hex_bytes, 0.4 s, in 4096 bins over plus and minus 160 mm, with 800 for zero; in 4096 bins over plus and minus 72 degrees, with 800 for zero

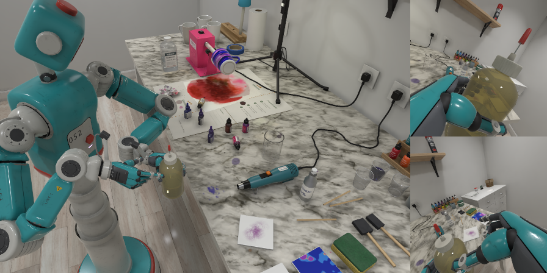R -125 483 471, 63 42 65, 72 0 -69, 47, tips 10 -8 81, 10 69 82, 4 29 49, -7 27 43, -15 26 40. L -81 567 530, 47 16 -87, -88 5 -47, 54, tips 11 8 81, 14 -56 83, 3 -55 84, -8 -56 80, -19 -66 69. Camera 759, 0 64 77, 100 0 0

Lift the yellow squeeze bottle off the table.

7FD8037FB80080080041A80080080080080080080080080080080080080080080081A8758A17D37FF80761C8008008008008008008008008008027F27FA80181B807
